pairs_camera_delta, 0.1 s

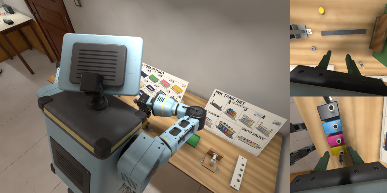R -5 163 1082, 1 64 77, 57 -63 52, 60. L -218 -26 1218, 1 64 77, -66 -57 49, 46. Base. Camera 1037, -1 -63 -77

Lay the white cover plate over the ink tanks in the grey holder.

R: position x=+28 y=-10 z=-36 rotation rx=+0.0 ry=+2.9 rz=+3.5 grip=+4 | L: position x=+0 y=+0 z=+0 | base forward=+0 left=+0 turn_left=+0.0
